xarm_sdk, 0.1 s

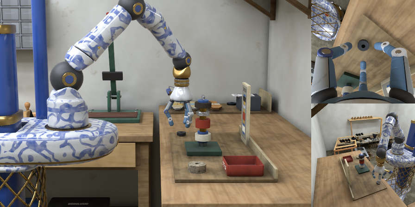R 471 259 68, 0 1 -100, 100 4 0, 62, tips 0 -39 147, 34 20 147, -34 20 147. Base. Camera 338 -1628 457, 2 99 -16, 100 -2 0
arm.set_servo_cartesian([470.6, 258.8, 68.0, -179.9, -0.3, 92.2])
arm.set_gripper_position(369)
arm.move_thumb(0.0, -38.6, 146.6)
arm.move_index(33.6, 19.7, 146.7)
arm.move_middle(-33.7, 19.8, 146.8)
base.move(0.0, 0.0, 0.0)

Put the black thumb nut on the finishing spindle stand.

arm.set_servo_cartesian([469.7, 258.9, 40.8, -180.0, -0.5, 92.2])
arm.set_gripper_position(324)
arm.move_thumb(0.0, -33.6, 146.6)
arm.move_index(29.6, 16.7, 146.7)
arm.move_middle(-29.7, 16.8, 146.8)
base.move(0.0, -0.1, 0.0)
